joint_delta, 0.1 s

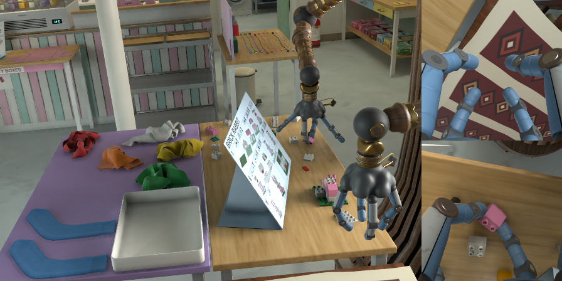R joints 57 61 -137 119 40 -71 28, 381 -168 22, 0 0 -100, 58 82 0, 28, tips 0 -24 179, 143 0 161, 0 23 180, -146 0 158. L joints 102 65 -100 96 63 -83 -10, 449 692 160, 0 0 -100, -99 15 0, 60, tips 0 40 179, 40 0 179, 0 -40 179, -40 0 179. Torso joints 530. Base. Camera 858 1739 909, -2 -91 -41, -99 6 -8

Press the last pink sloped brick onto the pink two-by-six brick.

R489507508521502482500483t500512493i494500505m500482490r508500506 Li500500500m500500500r500500500 B500500500
